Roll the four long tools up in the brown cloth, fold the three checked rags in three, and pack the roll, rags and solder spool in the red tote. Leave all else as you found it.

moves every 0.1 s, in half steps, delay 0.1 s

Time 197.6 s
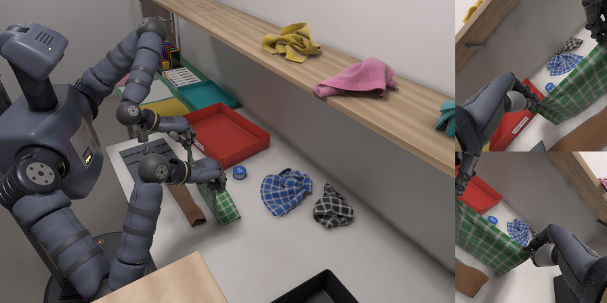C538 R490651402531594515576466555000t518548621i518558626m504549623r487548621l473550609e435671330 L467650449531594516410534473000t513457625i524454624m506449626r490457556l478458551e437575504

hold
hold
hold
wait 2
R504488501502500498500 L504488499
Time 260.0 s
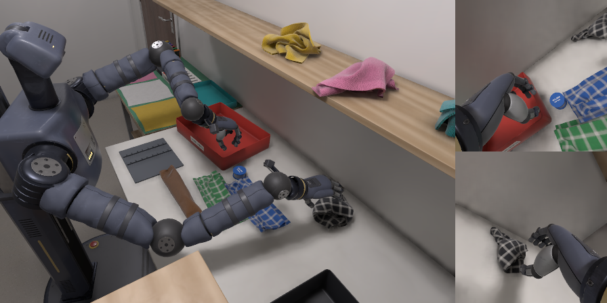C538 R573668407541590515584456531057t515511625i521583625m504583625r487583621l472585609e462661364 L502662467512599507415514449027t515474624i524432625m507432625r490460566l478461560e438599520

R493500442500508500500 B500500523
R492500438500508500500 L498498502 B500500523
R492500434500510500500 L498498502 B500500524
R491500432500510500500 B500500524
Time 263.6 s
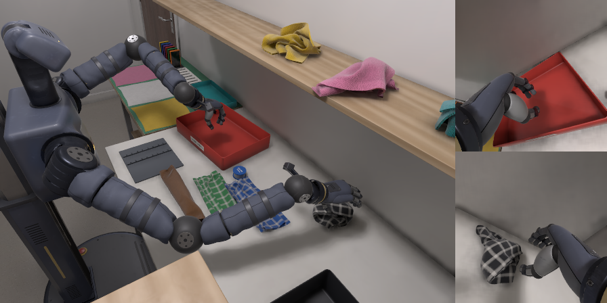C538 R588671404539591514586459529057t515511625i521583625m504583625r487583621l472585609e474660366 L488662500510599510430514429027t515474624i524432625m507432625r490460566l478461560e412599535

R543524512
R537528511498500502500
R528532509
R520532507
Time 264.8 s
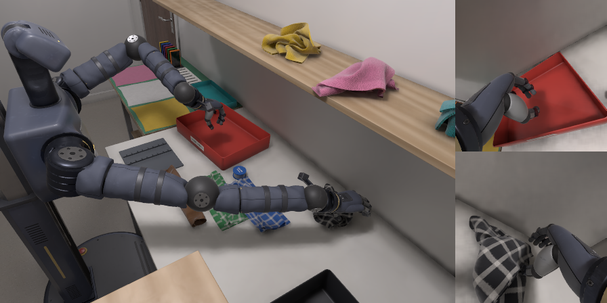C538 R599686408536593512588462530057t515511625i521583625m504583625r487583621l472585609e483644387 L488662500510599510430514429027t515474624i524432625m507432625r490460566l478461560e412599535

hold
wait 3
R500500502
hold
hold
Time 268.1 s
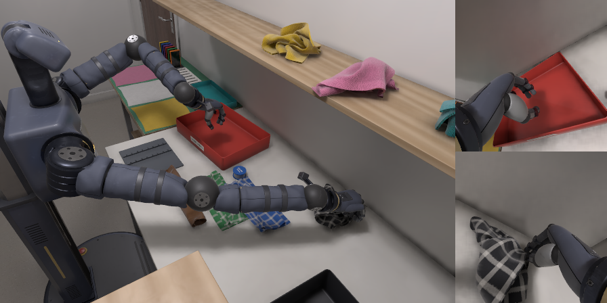C538 R599686409536593512588462530000t515538625i522552626m504549626r487548622l472550610e483644387 L488662500510599510430514429027t515474624i524432625m507432625r490460566l478461560e412599535

Rt505537481i497478490m501489494
hold
hold
hold
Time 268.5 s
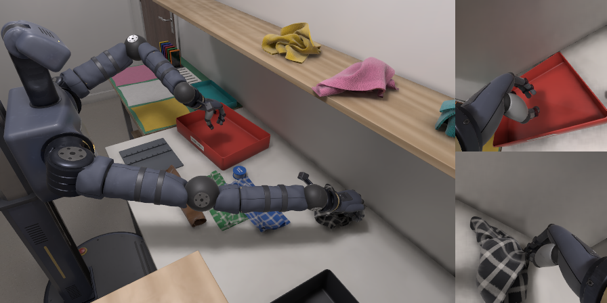C538 R599686409536593512588462530000t514540625i522552626m506548626r487547622l472549610e483644387 L488662500510599510430514429027t515474624i524432625m507432625r490460566l478461560e412599535

R500498502
hold
R498498502
R498500502
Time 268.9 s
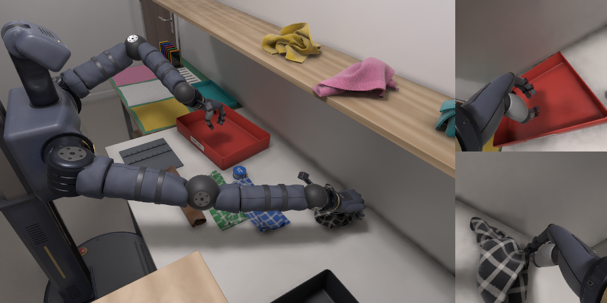C538 R599686409536593512588462530000t515540625i522552626m507548626r487547622l472549610e483643387 L488662500510599510430514429027t515474624i524432625m507432625r490460566l478461560e412599535

hold
hold
hold
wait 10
R498490498
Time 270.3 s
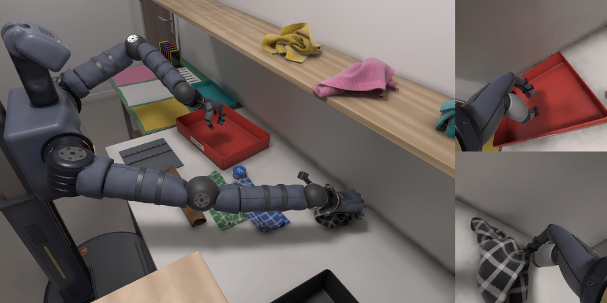C538 R599686409536593512588462530000t515540625i522552626m507548626r487547622l472549610e483644387 L488662500510599510430514429027t515474624i524432625m507432625r490460566l478461560e412599535

R496478499
R491466498
R489458498502500498500
R484454499503498493500
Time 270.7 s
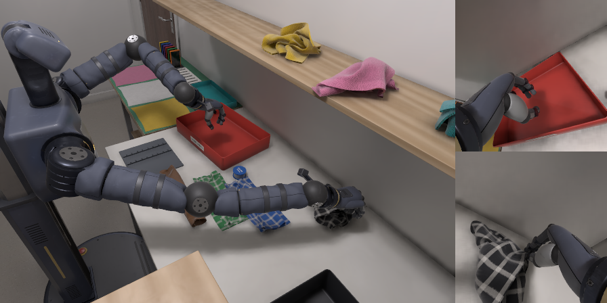C538 R598682409536593512588462530000t515540625i522552626m507548626r487547622l472549610e482647384 L488662500510599510430514429027t515474624i524432625m507432625r490460566l478461560e412599535

R480454502504494491500
R480460502504494491500
R482468503502496491500t505536481
R487478505501496494500
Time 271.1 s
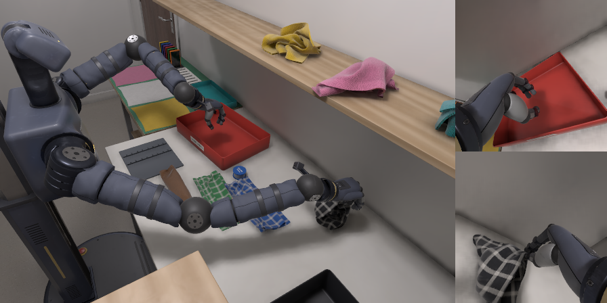C538 R595672409541590515584456531000t515540625i522552626m507548626r487547622l472549610e479654376 L488662500510599510430514429027t515474624i524432625m507432625r490460566l478461560e412599535

R491484504501496496500
R494492501
hold
hold
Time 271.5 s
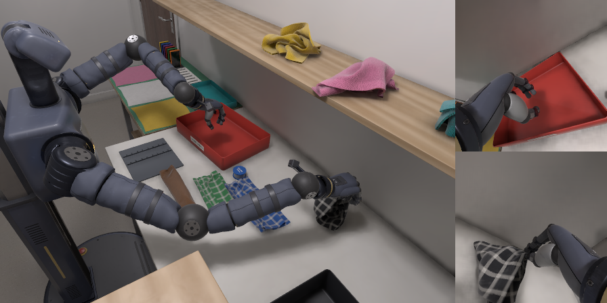C538 R592668410544588517582453533000t514540625i522552626m507548626r487547622l472549610e477656373 L488662500510599510430514429027t515474624i524432625m507432625r490460566l478461560e412599535

hold
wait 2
R496486501502498498500 L496498503500502500500t500508500i500493500m500492500
R492470501503498495500 L493496505502504498500
R486456503503496493500 L488492510502508498500
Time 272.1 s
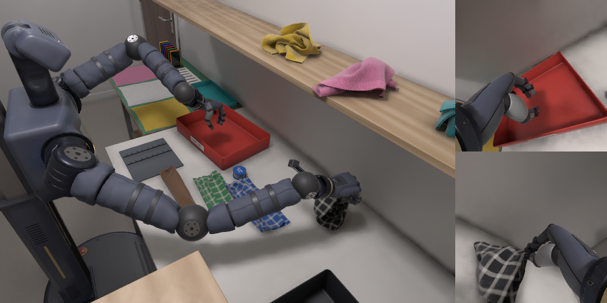C538 R592667410544588518581452533000t514540625i522552626m507548626r487547622l472549610e477656373 L488662500510599510430514430029t515475624i524431625m507431625r490460566l478461560e412599536

R481446508503494493500 L483492515502510498500
R476436513504494491500 L481490518501510496500
R473432517506494489500 L479490520501510496500
R469432520506492489500 L479490520503512495500
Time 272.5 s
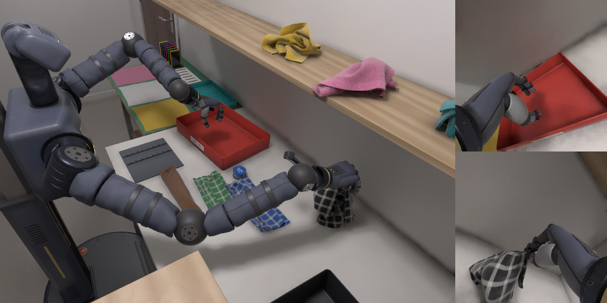C538 R589656412548585522577447534000t514540625i522552626m507548626r487547622l472549610e477656369 L485661503513599510426516435042t515482624i524425625m507424625r490460566l478461560e407598541

R466434525506490489500 L481490518503512495500
R465440531506490489500 L481490518503512495500
R464444537506488491500e499498492 L481490516502512498500
R463448544504488491500e501494496 L481490518502512498500
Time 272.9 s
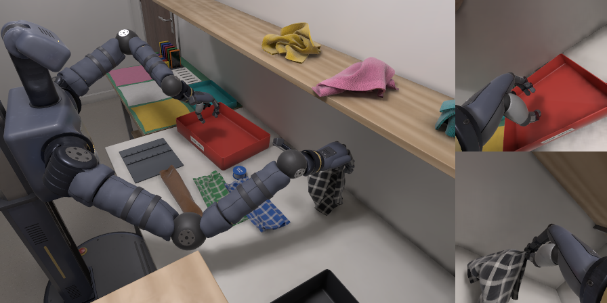C538 R582641417554579529570439537000t514540625i522551626m507548626r487547622l472549610e476657367 L481658507517598511421521442042t515482624i524425625m507424625r490460566l478461560e400598547

R462452546505488493500e503496504 L481490518503512495500
R461458552505488493500 L481492516503512495500
R461460554505488493500 L483492515501512496500
R462466556503488495500 L483490517501512496500e463496519
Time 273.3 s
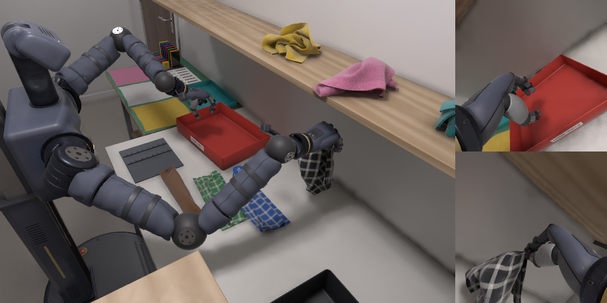C538 R573630428556574536563433540000t514540625i522551626m507548626r487547622l472549610e476657367 L477656511521597511416524451042t515482624i524425625m507424625r490460566l478461560e393597552

R460470558503488495500 L483490515504512497500
R458476561505488493500 L483492515504512497500
R457484561505488493500 L483492515501512496500
R457492563504486497500 L482492514501512496500
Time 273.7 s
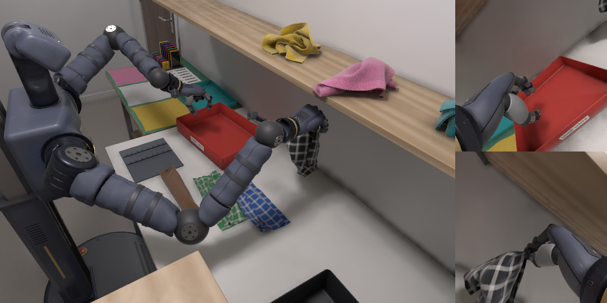C538 R564623441556571544556429544000t514540625i522551626m507548626r487547622l472549610e477658371 L473654515525596511413527459042t515482624i524425625m507424625r490460566l478461560e385597557

R457494563502486500500 L482492514503512495500
R459494565502486500500 L485492515503512495500
R459496565500486498500 L484492513501512496500
R457498565500486498500 L484492513501512496500
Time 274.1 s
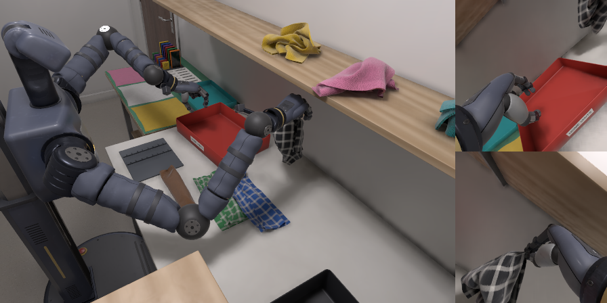C538 R555622455552569550550428548000t514540625i522551626m507548626r487547622l472549610e477659377 L470653518529595510410531468042t515482624i524425625m507424625r490460566l478461560e376599561

R459498563502488500500 L484492513499512496500
R459498563502488500500 L484492513499512496500
R457496563500486500500 L484492513501512494500
R455496561500486500500 L484492513501512494500
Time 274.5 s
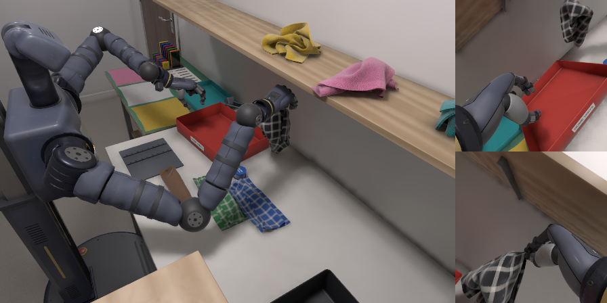C538 R545621470547568556544427552000t514540625i522551626m507548626r487547622l472549610e477660384 L466651521533594508409534476042t515482624i524425625m507424625r490460566l478461560e367601564

R452496560502486500500 L486494513499510496500e463506509
R449494554502486500500 L486494513499510496500e463504507
R444494549500486500500 L486492511501512494500
R439492544500486500500 L486492511501512494500
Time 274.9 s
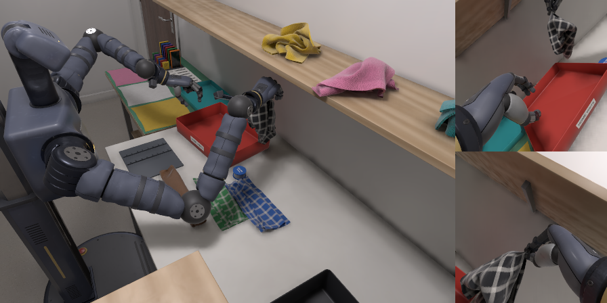C538 R535620483541568561538427556000t514540625i522551626m507549626r487547622l472549610e477661391 L463649523537593505409538484042t515482624i524425625m507424625r490460566l478461560e359603566

R434490541500486500500 L486492513501512496500
R434490537500486500500 L486494513499512496500
R433490531500486500500 L486494513499512496500
R430486529500486500500 L486494511501512496500
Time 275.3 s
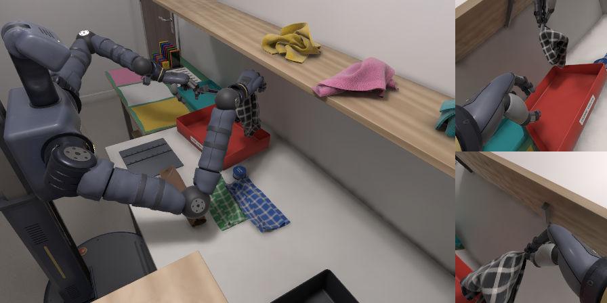C538 R520618493535568564532427560000t514540625i522551626m507549626r487547622l472549610e476661396 L460648526541591502409541493042t515482624i524425625m507424625r490460566l478461560e351606568

R432480527500486500500 L488492510501512496500
R437468522498486500500 L488494510499512496500
R443456519498490502500 L488494510499512496500
R448448516498492502500 L487494508501512496500
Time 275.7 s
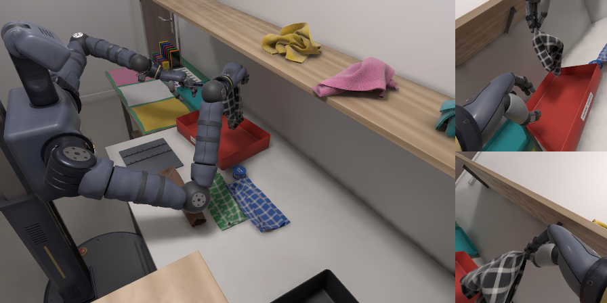C538 R505614499528568567526427563000t514540625i522551626m507549626r487547622l472549610e476660400 L458646528544590498410544502042t515482624i524425625m507424625r490460566l478461560e343608568

R456446512498494500500 L489494508501510494500
R465446507498494500500 L491494508499510496500
R471450506498494500500 L491496508499510496500
R478454502498496500500 L493496507499508496500
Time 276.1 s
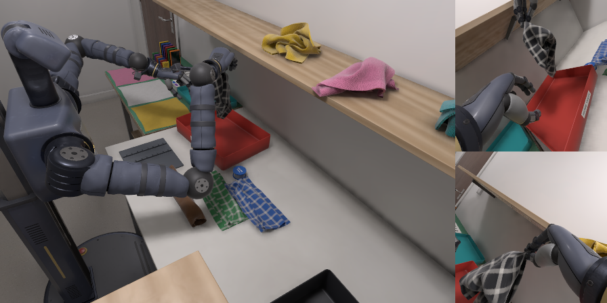C538 R495602502524570568523428566000t513540625i522551626m507549626r487547622l472549610e479651406 L455645530547588494412547509042t515482624i524425625m507424625r490460566l478461560e338610568

R482460501498496500500 L495496505500506498500
R484466501 L494496503500506498500
R488474500 L496498503502504498500
R492478500500498500500 L496498503
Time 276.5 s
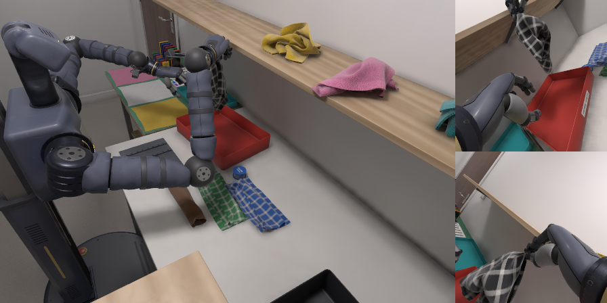C538 R490593502522571567521429567000t513540625i522551626m507549627r487547622l472549610e480643410 L454644531549587491414550514042t515482624i524425625m507424625r490460566l478461560e335611567

R496484499 L498500500500502500500
R498492498
hold
hold
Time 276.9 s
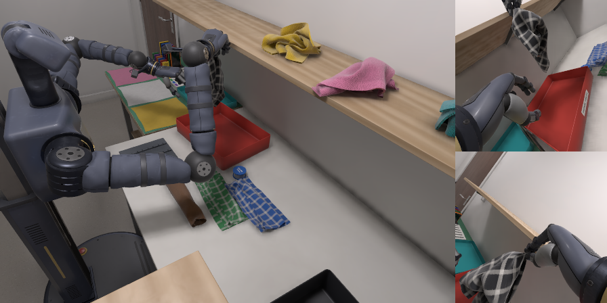C538 R489590502521571567521429568000t513540625i522551626m507549627r487547622l472549610e480641411 L454644532549587491415550515042t515482624i524425625m507424625r490460566l478461560e334612567

hold
hold
hold
hold
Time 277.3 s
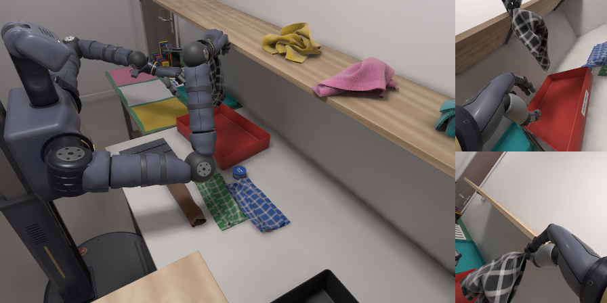C538 R489590502521571567521429568000t513540625i522551626m507549627r487547622l472549610e480641411 L454644532549587491415550515042t515482624i524425625m507424625r490460566l478461560e334612567

hold
hold
hold
hold
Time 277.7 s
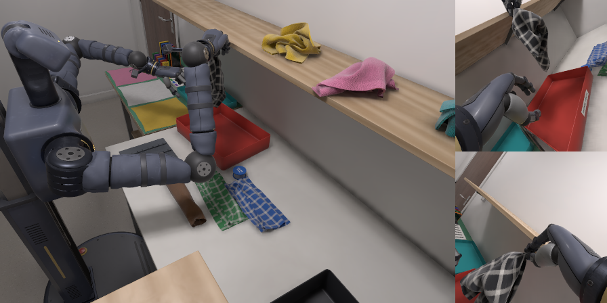C538 R489590502521571567521429568000t513540625i522551626m507549627r487547622l472549610e480641411 L454644532549587491415550515042t515482624i524425625m507424625r490460566l478461560e334612567

hold
hold
hold
hold
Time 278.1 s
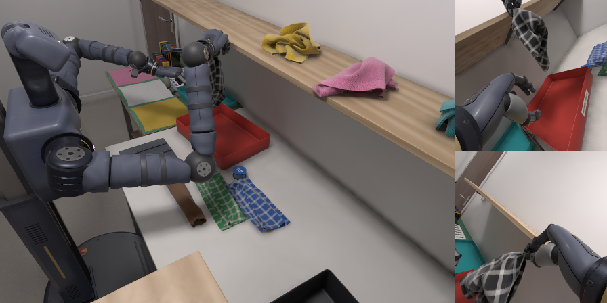C538 R489590502521571567521429568000t513540625i522551626m507549627r487547622l472549610e480641411 L454644532549587491415550515042t515482624i524425625m507424625r490460566l478461560e334612567

hold
hold
hold
hold
Lt500500501i500499500
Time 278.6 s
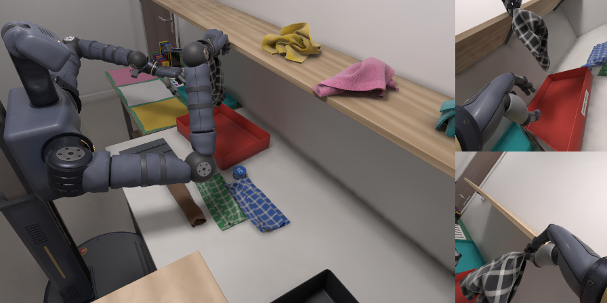C538 R489590502521571567521429568000t513540625i522551626m507549627r487547622l472549610e480641411 L454644532549587491415550515042t515482624i524425625m507424625r490460566l478461560e334612567

Lt500506502i499492502m499496501r500501504
Lt500517502i499481502m499486502r499501521l502504511
Lt500525499i498477500m498476501r497477549l500493536
Lt500524497i498481497m498476499r497449552l495462547
